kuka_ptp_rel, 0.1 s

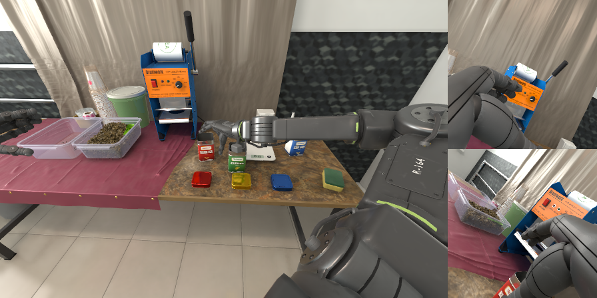R joints 18 104 -24 123 -142 18 -111, 515 -361 200, 52 13 -84, 84 10 53, 81, tips 13 -11 103, 20 89 104, 5 90 105, -9 33 56, -18 32 50. L joints 56 17 -18 87 95 -55 28, 588 24 350, -21 -97 -16, -88 25 -39, 81, tips 13 10 103, 18 -89 104, 3 -89 105, -11 -90 102, -24 -88 86. Torso joints 574. Camera 119 -60 513, 61 -55 -57, -67 -74 0

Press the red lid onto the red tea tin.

R: PTP_REL {A1 -6.89, A2 2.29, A3 4.77, A4 -1.35, A5 1.55, A6 -1.71, A7 -2.83}
